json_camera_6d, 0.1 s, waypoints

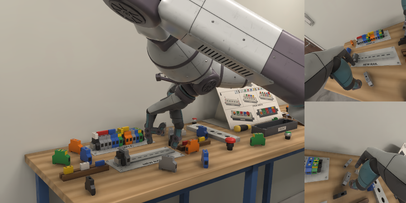R 88 64 1422, -2 97 23, -6 -23 97, 33, tips 21 21 153, 22 95 155, 8 54 92. L 31 125 1092, -5 98 21, 91 13 -39, 40, tips 21 -17 153, 21 -100 155, 9 -55 92. Camera 451, 2 -98 -20
{"right": {"position": [0.088, 0.064, 1.422], "rotation": [-0.998, -0.005, -0.067, -0.064, -0.231, 0.971], "gripper": 0.033, "thumb": [0.021, 0.021, 0.153], "index": [0.022, 0.095, 0.155], "middle": [0.008, 0.054, 0.092]}, "left": {"position": [0.031, 0.125, 1.092], "rotation": [0.409, -0.172, 0.896, 0.911, 0.134, -0.390], "gripper": 0.040, "thumb": [0.021, -0.017, 0.153], "index": [0.021, -0.100, 0.155], "middle": [0.009, -0.055, 0.092]}}

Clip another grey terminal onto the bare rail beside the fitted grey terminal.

{"right": {"position": [0.087, 0.063, 1.422], "rotation": [-0.998, -0.006, -0.063, -0.060, -0.239, 0.969], "gripper": 0.033, "thumb": [0.022, 0.021, 0.153], "index": [0.022, 0.095, 0.155], "middle": [0.008, 0.055, 0.092]}, "left": {"position": [0.047, 0.130, 1.103], "rotation": [0.417, -0.180, 0.891, 0.908, 0.135, -0.398], "gripper": 0.040, "thumb": [0.021, -0.016, 0.153], "index": [0.021, -0.099, 0.155], "middle": [0.009, -0.055, 0.093]}}
